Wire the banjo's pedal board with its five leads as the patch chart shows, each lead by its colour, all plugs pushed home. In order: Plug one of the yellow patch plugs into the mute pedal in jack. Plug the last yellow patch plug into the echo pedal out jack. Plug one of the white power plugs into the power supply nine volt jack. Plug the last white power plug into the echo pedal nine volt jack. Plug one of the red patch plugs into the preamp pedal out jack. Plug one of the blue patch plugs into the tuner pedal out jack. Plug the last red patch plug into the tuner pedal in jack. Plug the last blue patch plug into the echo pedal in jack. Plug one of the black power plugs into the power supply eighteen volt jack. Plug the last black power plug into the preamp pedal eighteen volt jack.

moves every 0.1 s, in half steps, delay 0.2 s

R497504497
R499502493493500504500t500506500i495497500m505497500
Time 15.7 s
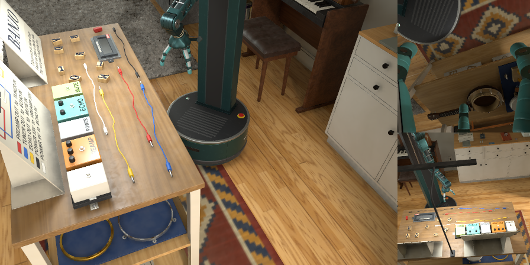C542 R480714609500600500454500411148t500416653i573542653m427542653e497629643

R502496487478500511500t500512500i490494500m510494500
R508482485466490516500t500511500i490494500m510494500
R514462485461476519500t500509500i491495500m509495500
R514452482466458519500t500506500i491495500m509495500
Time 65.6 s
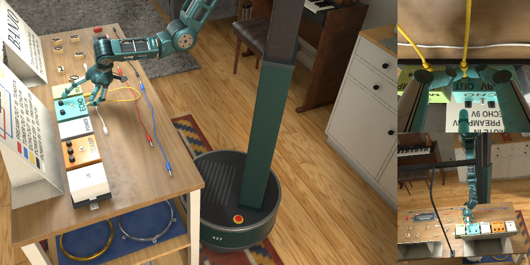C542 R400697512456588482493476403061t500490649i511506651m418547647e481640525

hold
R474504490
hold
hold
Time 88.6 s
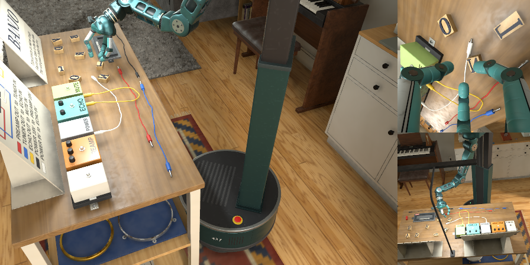C542 R398684570471588462588540525036t500473652i523513653m477513653e487643563

R498504499
hold
R497504496
R485508480
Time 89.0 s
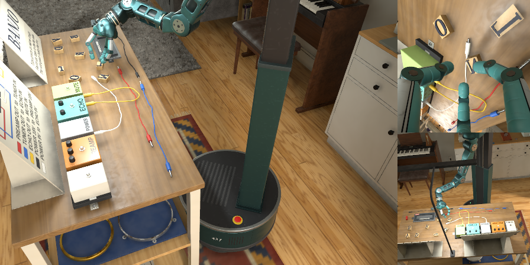C542 R398686570470587461589540522036t500473652i523513653m477513653e488643563

R473516463
R471532459499498502500
R476552466
R486564478
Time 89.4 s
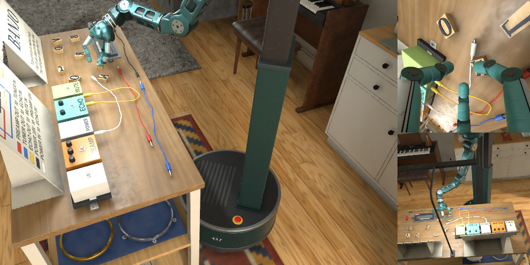C542 R394689564470587460589541522036t500473652i523513653m477513653e486642561

R494564490
R498552499
R498538499
R493522492
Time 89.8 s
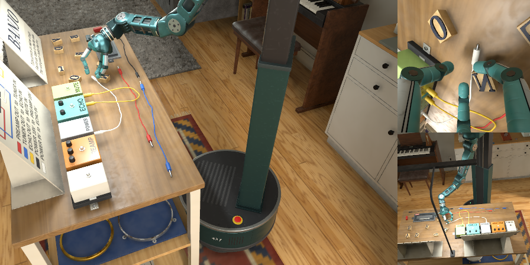C542 R393701561470586460588541522036t500473652i523513653m477513653e483641561

R486510487
R481504484
R482502482
R483504481
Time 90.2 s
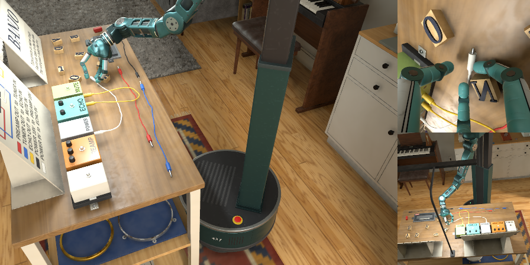C542 R390703559470586460588541522036t500473652i523513653m477513653e480639561

R484504483
R483502485
R484500483
R489484490
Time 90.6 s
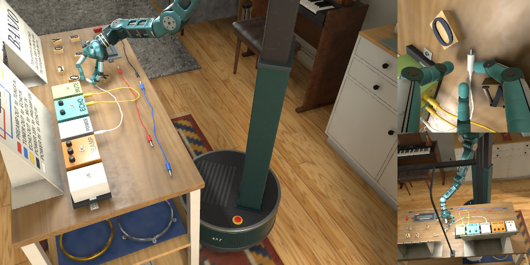C542 R387703556470587460588541522036t500473652i523513653m477513653e478638560

R497466496501500498500
R504452497511490496500
R505450494521480493500
R503462493534468490500
